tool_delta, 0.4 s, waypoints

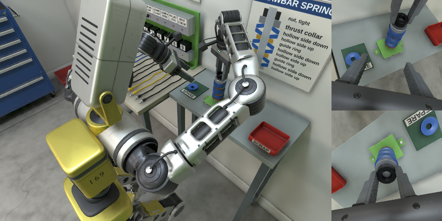R 185 511 676, 0 100 0, -39 0 92, 32. L 55 500 677, 70 70 10, 13 0 -99, 68. Base. Camera 676, -5 72 69, 100 7 0

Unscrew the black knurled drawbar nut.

R501502501500500404490 L500499500501499499500 B500500500
